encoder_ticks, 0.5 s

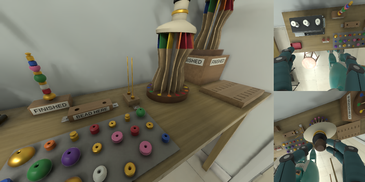R joints 138 74 -89 78 -63 110 -48, 513 -292 1139, -7 1 -100, -11 -99 0, 36, tips 0 -27 145, 12 26 147, -12 26 146. L joints 110 101 -44 119 -55 114 -34, 340 322 1126, 1 0 -100, 0 -100 0, 126, tips 0 75 145, 12 -74 147, -12 -74 147. Torso joints 412. Base. Head -19 27. Camera 187 -30 971, 84 -29 -45, -32 -95 0
3617,2893,1038,2933,1328,3299,1501,36,0,-27,145,12,26,147,-12,26,146,3295,3195,1549,3401,1427,3347,1661,126,0,75,145,12,-74,147,-12,-74,147,412,0,0,2048,1833,2355

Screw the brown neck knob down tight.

3590,2910,1091,2978,1291,3299,822,35,0,-26,145,12,26,147,-12,26,146,3293,3196,1548,3402,1427,3345,1660,126,0,75,145,12,-74,147,-12,-74,147,413,0,0,2048,1834,2354
